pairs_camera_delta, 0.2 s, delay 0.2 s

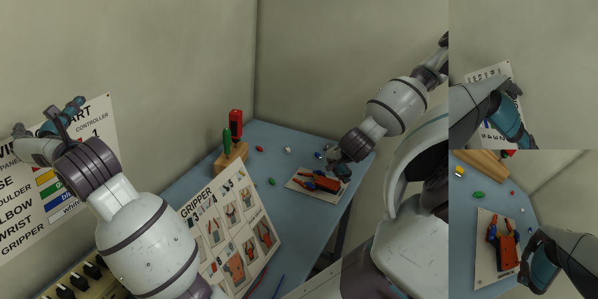R 413 98 1392, 32 74 59, -28 -53 80, 0, tips 24 46 133, 28 68 135, 9 55 79. L -364 -67 821, -14 -59 79, 90 -41 -15, 119, tips 21 14 152, 30 -130 154, 6 -130 154. Base. Camera 868, 0 -85 -52

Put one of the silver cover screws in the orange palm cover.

R: position x=-2 y=+2 z=+3 rotation rx=-3.5 ry=-0.4 rz=+0.6 thumb thumb_x=+1 thumb_y=+5 thumb_z=-2 index index_x=+1 index_y=-4 index_z=-2 middle middle_x=+0 middle_y=+0 middle_z=+0 | L: position x=+0 y=+0 z=+0 thumb thumb_x=+0 thumb_y=+0 thumb_z=+0 | base forward=+0 left=+0 turn_left=+0.0
